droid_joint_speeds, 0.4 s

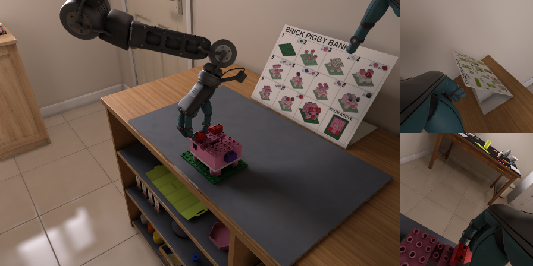R joints -37 18 -45 116 -37 -104 143, 103 -168 112, 5 4 -100, -6 -100 -4, 26, tips 15 25 124, 24 65 126, 6 66 125, -10 42 56. L joints 66 21 -81 115 32 -98 85, 459 -29 406, 0 0 -100, -100 0 0, 96, tips 15 12 123, 21 -106 124, 4 -106 125, -13 -107 122. Torso joints 605. Base. Camera 680 -590 614, -66 49 -58, 60 80 -1

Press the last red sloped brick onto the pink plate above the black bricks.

[-0.10, -0.09, 0.11, -0.01, -0.09, 0.09, -0.12, 0.88, 0.000, 0.000, 0.000, 0.000, 0.000, 0.000, 0.000, 0.000, 0.000, 0.000, 0.000, 0.000, 0.00, 0.00, 0.00, 0.00, 0.00, 0.00, 0.00, 0.00, 0.000, 0.000, 0.000, 0.000, 0.000, 0.000, 0.000, 0.000, 0.000, 0.000, 0.000, 0.000, 0.000, 0.000, 0.000, 0.000]
